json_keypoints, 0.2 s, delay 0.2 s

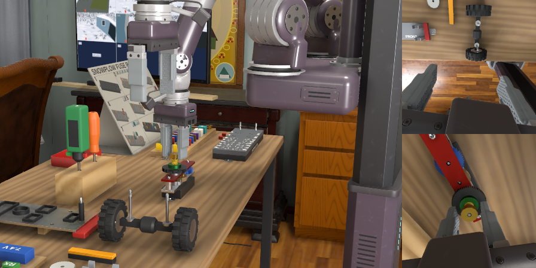R 316 149 110, 0 0 -100, -99 12 0, 35. L 198 460 310, 0 0 -100, 0 -100 0, 94. Base. Camera -306 1345 461, 41 -89 -22, -91 -42 2
{"right": {"points": [316.5, 148.1, 230.2, 343.6, 145.2, 110.1, 288.8, 151.9, 110.3]}, "left": {"points": [198.2, 460.4, 429.8, 198.0, 403.2, 309.9, 198.0, 517.2, 309.7]}, "base": [0.0, 0.0, 0.000]}

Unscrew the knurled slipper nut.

{"right": {"points": [316.5, 148.6, 229.5, 326.0, 147.7, 109.5, 306.2, 150.1, 109.5]}, "base": [-0.1, 0.0, 0.000]}
